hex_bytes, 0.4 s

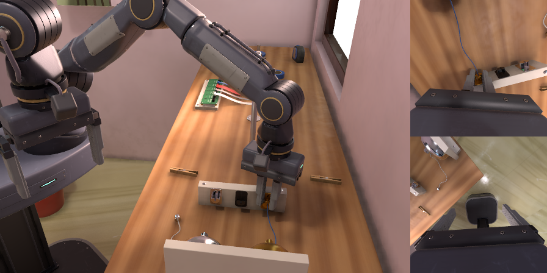R -223 328 449, 0 100 0, -71 0 -70, 110. L 125 497 573, -3 100 -3, -86 -1 51, 17. Camera 541, 0 51 86, 100 1 0

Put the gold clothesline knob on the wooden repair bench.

8018058008008008000007E57EC7D47B28797D3DFB
